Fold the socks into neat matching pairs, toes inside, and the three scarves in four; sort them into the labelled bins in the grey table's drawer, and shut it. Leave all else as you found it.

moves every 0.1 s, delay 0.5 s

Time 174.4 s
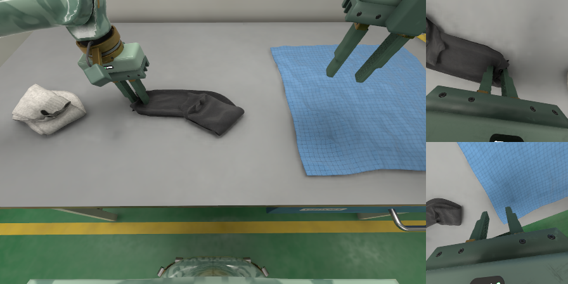C559 R551548308500600500597500474035e613511273 L452580323511599500401511500016e386526283 E500560

L503502499500500500495
L503502499
hold
hold
L501502499500500500490
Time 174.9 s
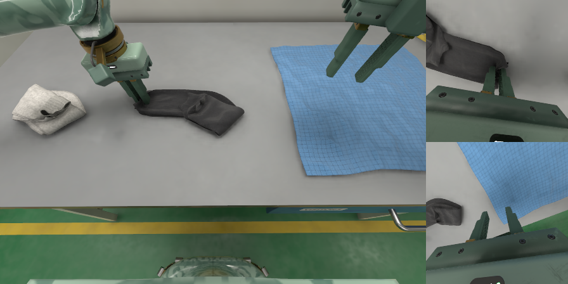C559 R551548308500600500597500474035e613511273 L453580324512599500401512500004e387526284 E500560

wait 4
L501497499
L502495499500500501500
L503492499
L503489499500501502500
L503487500
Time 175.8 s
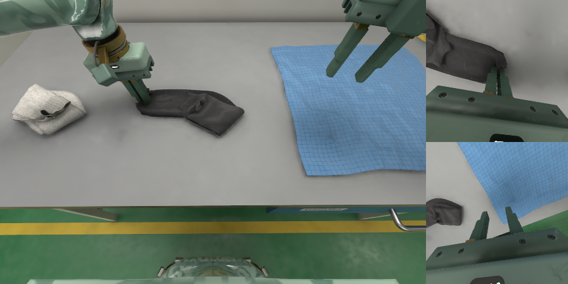C559 R551548308500600500597500474035e613511273 L454580324511599500401511500004e387526284 E500560

L503487500500500502500
L502488499500500502500
L502488499500500502500
L502489500500500502500
L502492500
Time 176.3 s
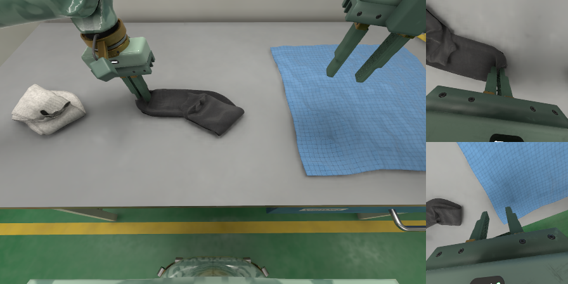C559 R551548308500600500597500474035e613511273 L455576323509600500400509501004e389522285 E500560

L501496499
L500498499
hold
hold
L503496499500501502500
